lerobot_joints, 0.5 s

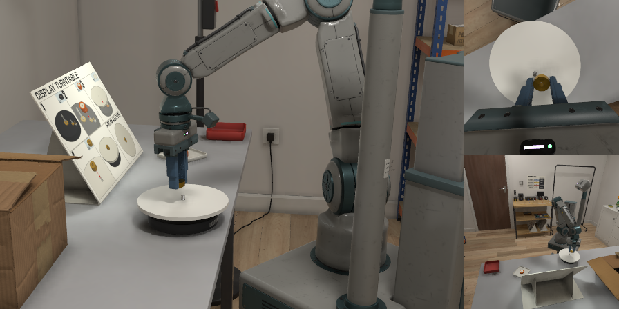R joints 34 21 78 120 -23 59 -147, 378 202 101, -3 -1 -100, -39 92 0, 29. Torso joints 330. Base. Camera -662 1036 580, 69 -66 -30, -69 -73 2
{"j1.pos": 33.8, "j2.pos": 21.2, "j3.pos": 77.8, "j4.pos": 120.1, "j5.pos": -23.5, "j6.pos": 59.5, "j7.pos": -146.9, "grip.pos": 26, "t1.pos": 329.9, "forward.pos": 0.0, "left.pos": 0.0, "turn_left.pos": 0.0}

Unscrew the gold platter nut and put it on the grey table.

{"j1.pos": 19.9, "j2.pos": 24.2, "j3.pos": 70.0, "j4.pos": 115.1, "j5.pos": -21.2, "j6.pos": 66.1, "j7.pos": -132.9, "grip.pos": 0, "t1.pos": 329.9, "forward.pos": 0.0, "left.pos": 0.0, "turn_left.pos": 0.0}
